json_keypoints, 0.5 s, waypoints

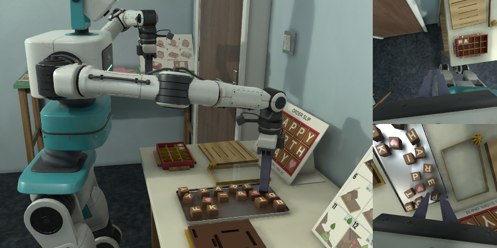R 623 -209 32, 0 0 -100, 35 94 0, 33. L 260 260 218, 0 0 -100, 16 -99 0, 14. Base. Camera 335 -1200 562, 5 94 -33, 100 -5 2
{"right": {"points": [622.3, -209.4, 152.3, 613.4, -233.9, 32.2, 631.8, -183.9, 32.4]}, "left": {"points": [259.6, 259.7, 338.0, 262.5, 243.4, 218.0, 257.2, 276.4, 218.1]}, "base": [0.0, 0.0, 0.000]}

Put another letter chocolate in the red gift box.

{"right": {"points": [622.3, -209.4, 152.3, 615.0, -229.2, 32.2, 630.1, -188.6, 32.4]}, "left": {"points": [259.8, 259.3, 338.1, 262.7, 242.9, 218.1, 257.6, 276.0, 218.1]}, "base": [0.1, 0.0, 0.000]}
